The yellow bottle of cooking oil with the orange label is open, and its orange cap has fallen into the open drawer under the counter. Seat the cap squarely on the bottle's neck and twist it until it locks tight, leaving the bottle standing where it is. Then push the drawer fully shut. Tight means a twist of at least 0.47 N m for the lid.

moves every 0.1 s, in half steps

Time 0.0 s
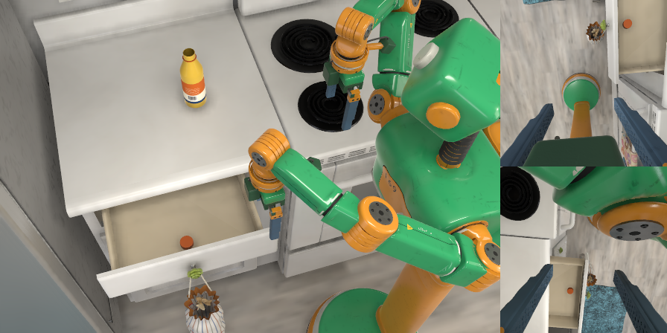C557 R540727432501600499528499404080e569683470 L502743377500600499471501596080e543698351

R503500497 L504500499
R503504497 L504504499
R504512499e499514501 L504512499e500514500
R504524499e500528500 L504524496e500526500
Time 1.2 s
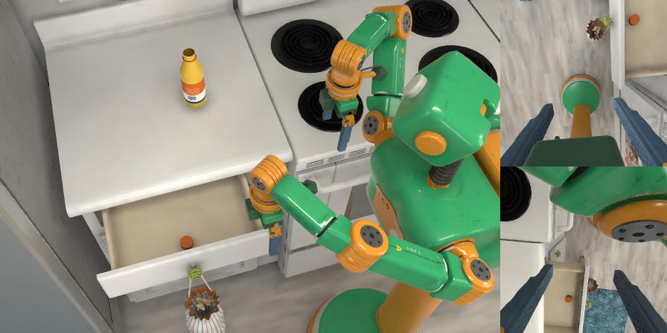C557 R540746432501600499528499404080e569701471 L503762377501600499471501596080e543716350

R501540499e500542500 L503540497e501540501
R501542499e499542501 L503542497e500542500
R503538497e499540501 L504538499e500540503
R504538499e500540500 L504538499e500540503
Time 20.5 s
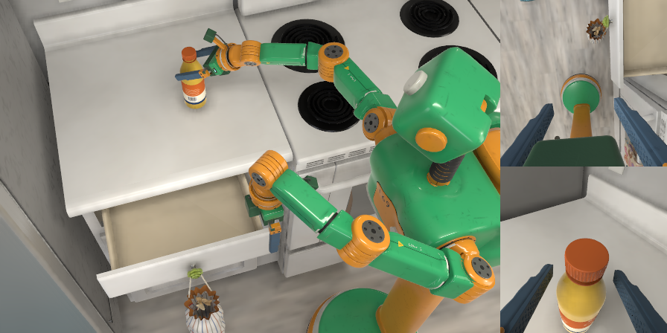C557 R448781512422554531537500593080e544740479 L502759377501600499471501596080e543714350

R499532493506474520500
R497522492504484518500
R493518484504486516500e500546494 Le500502506
R499518493504488516500e507572487
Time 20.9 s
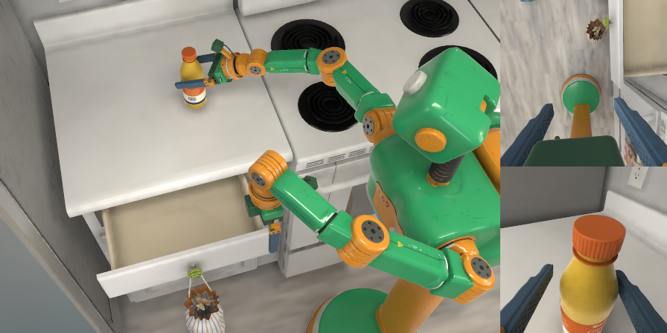C557 R446785510413543523525501597080e544743479 L502759377501600499471501596080e543714350

R507522504506492517500
R510520507504496516460
R507510501503500508460
R506500497503500503460
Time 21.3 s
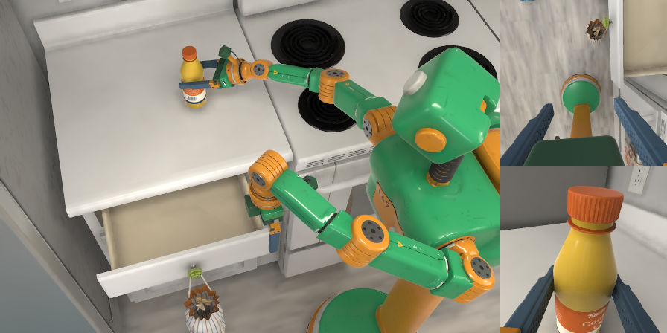C557 R447790512409535521523500597062e546757475 L502759377501600499471501596080e543714350

R504496496501500501490
R504496496500500500490
R504496496500500500490
hold
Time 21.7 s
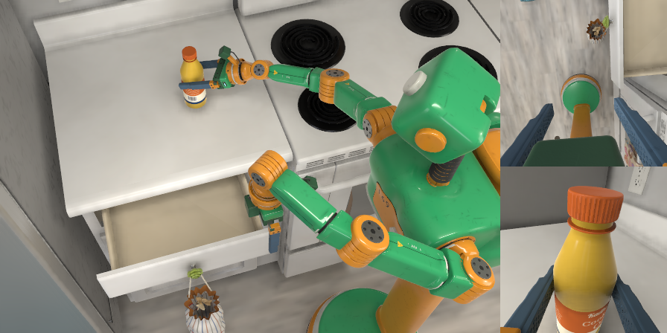C557 R447790512409535521523500597062e546757476 L502759377501600499471501596080e543714350

hold
hold
hold
hold
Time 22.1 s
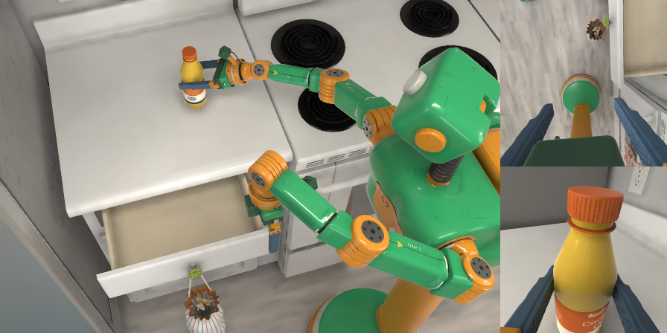C557 R447790512409535521523500597062e546757476 L502759377501600499471501596080e543714350

hold
R504494493
hold
R506494494
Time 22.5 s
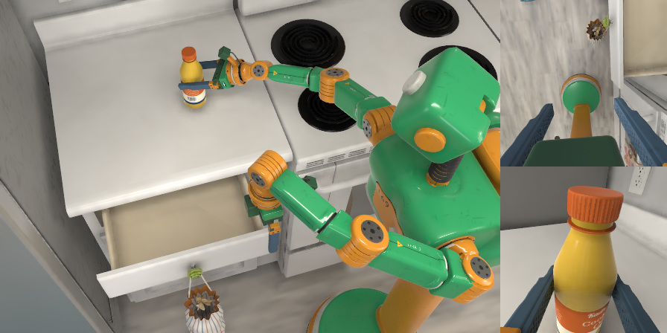C557 R447790512409534521523500597062e546756476 L502759377501600499471501596080e543714350

hold
hold
R508484491 L503508494501476501478
R511476483500496500500 L500516492501450501500
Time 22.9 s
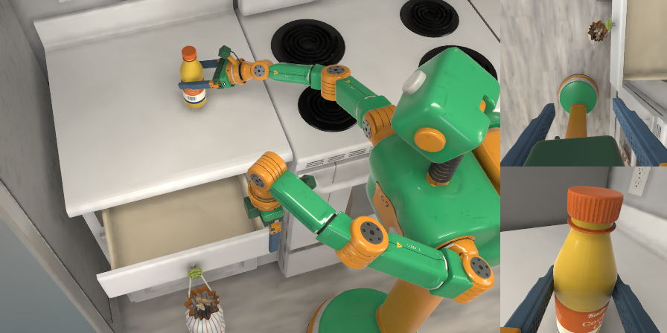C557 R447788511408534521522500597062e547755477 L502760377500600500459501591065e543714350

R518480456500490500500 L497520489500434500500
R525484429501482501500 L497520489500426500500
R530492411500478500500 L497520492501422501500
R532492402500476500500 L497518492501420501500
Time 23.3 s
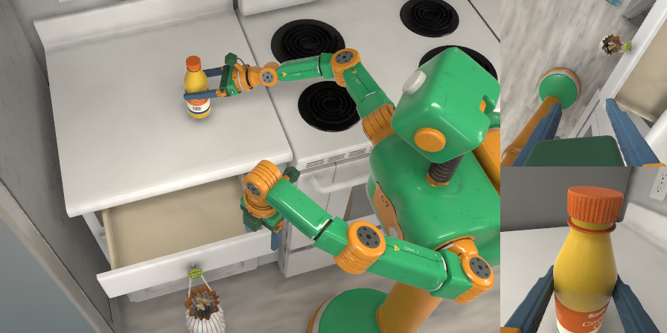C557 R451786498407534510511500599062e553747481 L500764376500600500418500557058e542716348

R534494395500474500500 L497516492501420501500
R538494388500470500500e535496507 L501512493500412500500
R542492375501466501500e541510504 L504506496500402500500
R548490364500464503500e538518501 L504500499501394501500
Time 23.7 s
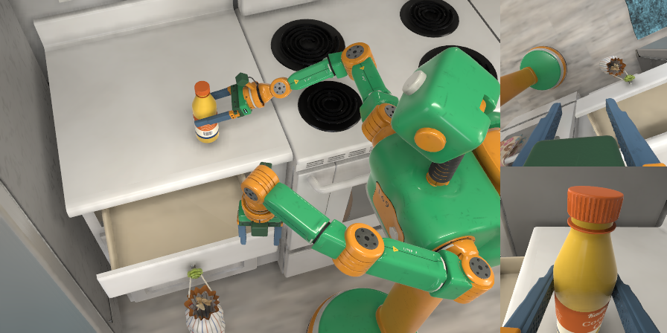C557 R459787475407535491490500600062e560744483 L499766375501600500400501493058e542717348

R551490361500462503500e534518500 L506498497501390501500
R549488363500462503500e521514499 L506500497500390500500
R548492367500462500500e510510499 L506500497500392500500
R548496367500462500500e500512497 L504500499500390500500
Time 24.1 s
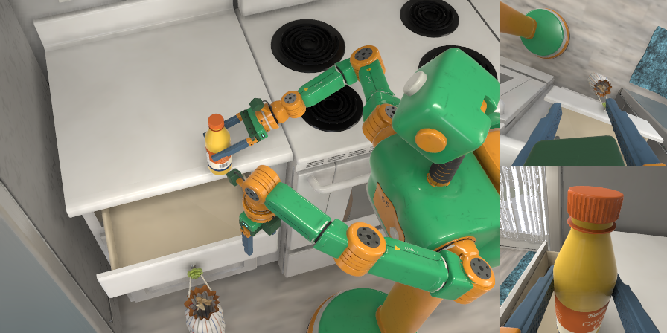C557 R469786447412535468466500594062e566746483 L499766375500600500436500423058e542716348

R548498367500462503500e490508499 L503500497500390500500
R549504368500464503500e477508497 L504500499500390500500
R551514370500464500500e466514494 L504500499500390500500
R549520377500464500500 L506500497501394501500
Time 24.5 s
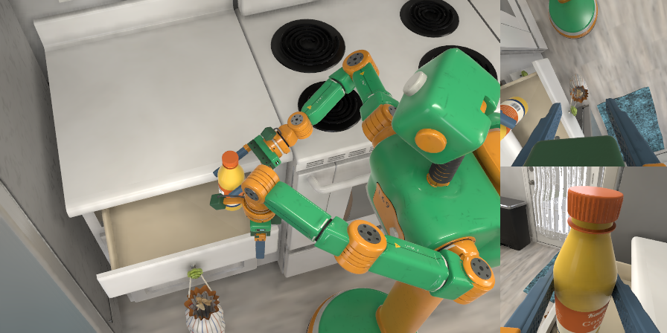C557 R478788419422534447444500583062e562749482 L499766375500600500511500401058e542716349

R548524381500464500500 L506500497500396500500
R546526385500466500500 L506500497500406500500
R546528385503468500500e450538473 L504500499500422500500
R546528383503466500500 L506500497500444500500
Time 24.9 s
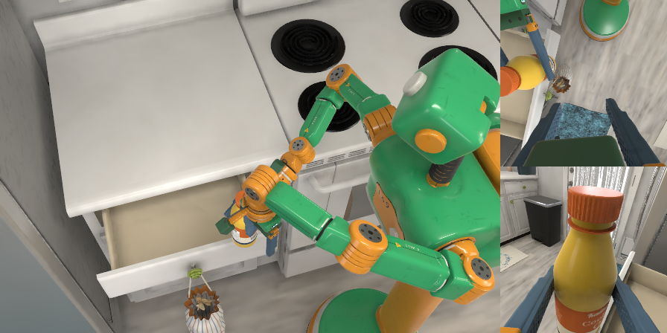C557 R487794395436534431427500568062e553757478 L499766375500600500568500427058e542715349

R549528377500464500500 L507500499500470500500
R549526383500466500500
R544520402500472500500
R532512431500478500500
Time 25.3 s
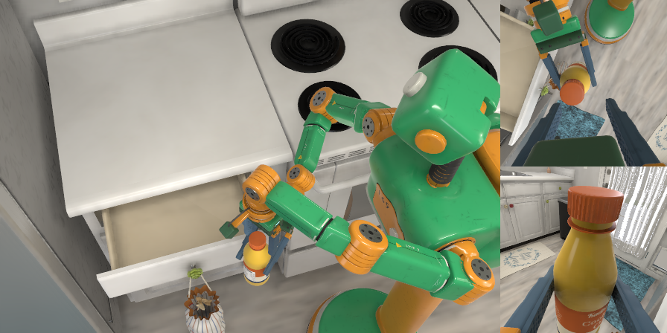C557 R496800372453534419414501551062e543766468 L499766375500600499574500432058e543715349

R518504465 L504500499
R508500489501494501500
hold
hold
